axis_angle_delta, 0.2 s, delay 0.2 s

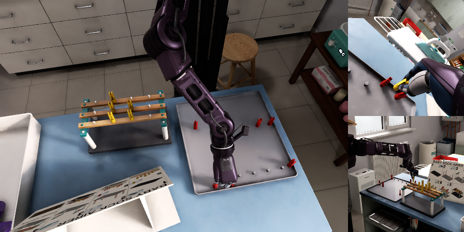R 616 -297 71, 4 -2 -100, 96 -26 4, 0, tips 12 30 105, 14 46 106, 6 37 57, -8 34 51, -18 33 46. Base. Camera 768 -520 809, -50 20 -84, 42 91 -3

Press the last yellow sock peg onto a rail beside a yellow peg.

position: -4.6 -2.2 8.4; rotation: -0.02 -0.11 -0.99 0.7; thumb: 0.1 0.9 -0.2; index: 0.2 -1.1 -0.3; middle: 0.0 0.0 -0.3; ring: 0.0 0.1 -0.2; little: 0.0 0.1 -0.2
base: 0.0 0.0 0.0
